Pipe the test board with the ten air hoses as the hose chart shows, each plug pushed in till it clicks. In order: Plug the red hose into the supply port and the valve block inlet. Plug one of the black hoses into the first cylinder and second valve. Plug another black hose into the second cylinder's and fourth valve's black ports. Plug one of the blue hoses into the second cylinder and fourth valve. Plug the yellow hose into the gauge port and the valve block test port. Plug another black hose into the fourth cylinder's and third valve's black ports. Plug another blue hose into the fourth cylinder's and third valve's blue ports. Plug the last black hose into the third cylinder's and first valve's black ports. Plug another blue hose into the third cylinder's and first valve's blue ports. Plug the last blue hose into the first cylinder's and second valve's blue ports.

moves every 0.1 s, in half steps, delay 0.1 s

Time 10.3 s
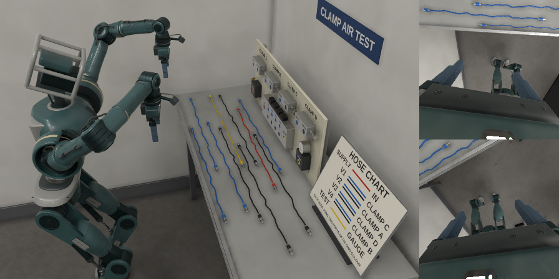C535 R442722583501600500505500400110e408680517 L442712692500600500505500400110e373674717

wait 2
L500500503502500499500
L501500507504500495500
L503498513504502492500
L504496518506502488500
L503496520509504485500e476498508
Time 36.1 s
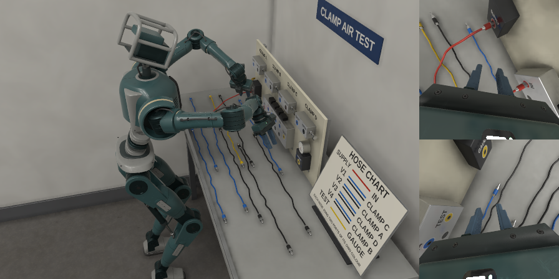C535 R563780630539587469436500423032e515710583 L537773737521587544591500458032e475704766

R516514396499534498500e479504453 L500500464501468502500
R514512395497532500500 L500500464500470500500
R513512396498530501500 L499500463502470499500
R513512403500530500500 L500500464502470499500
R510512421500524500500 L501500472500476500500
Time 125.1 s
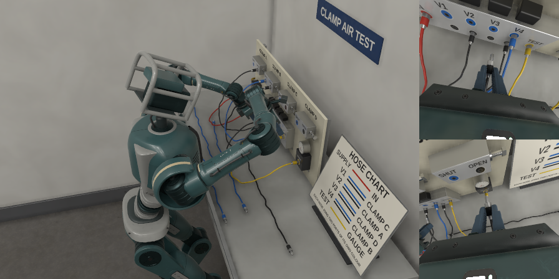C535 R565738601551586510520499402014e536690520 L548775672550586512525499403013e451718694

R545516513502498499500 L539558508
R536516507 L529546505
R522510506 L520530502
R512504503 L511514501
hold
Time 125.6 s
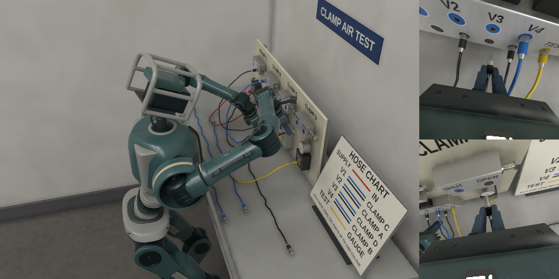C535 R574742605551585512522500403014e538694523 L556787674550586510522499403013e461719693

L500500500
hold
hold
hold
R500500500
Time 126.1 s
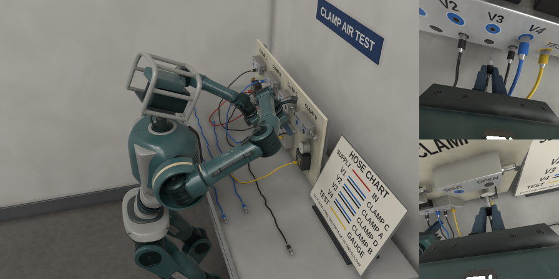C535 R575742605551585512522500403014e538695524 L556788674550586510522499403013e461719693

R504498499 L502500503
R517496492 L512496516
R526494488500500503500 L520496522502498499500
R525498493 L521498517
R517504499 L518502506
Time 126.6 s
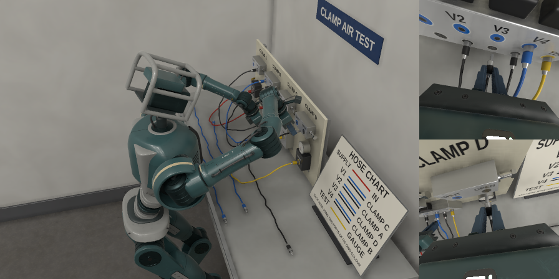C535 R579741603550586512522500403014e538695523 L559787677551586511523499403013e462719692

R514506502 L515504503
R514504502 L514504505
R514502502 L512502503
R512500503 L511500501
L508500501
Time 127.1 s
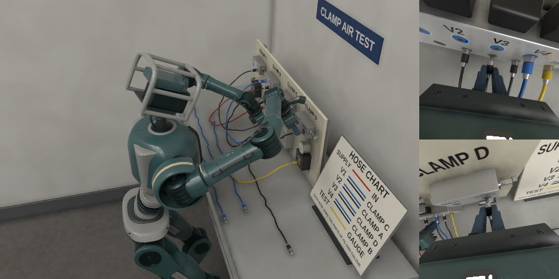C535 R582742604550586512523500403014e539697524 L563788678551586512524499403013e466719691

hold
hold
hold
R514502502 L514500502
R522502506 L521500504
R526502505 L526500505
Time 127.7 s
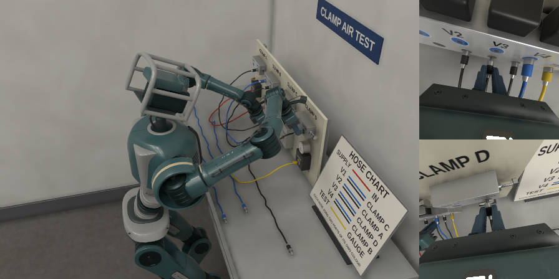C535 R583742604550586511523500403014e539697524 L564788679550586512524499403013e467719691

R528502506 L526498505
R528502506 L526500505
L524500504
hold
hold
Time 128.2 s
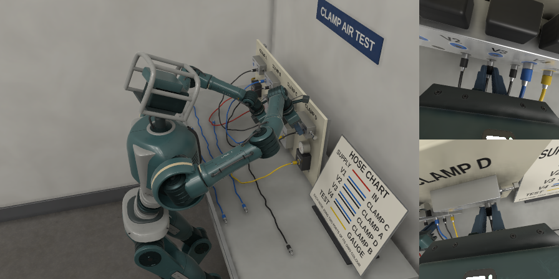C535 R585742604549587511522499403014e539698526 L565788679549587511524499403013e470719690

hold
hold
hold
L508498501498502501500
L506498501498500507500
L508498501
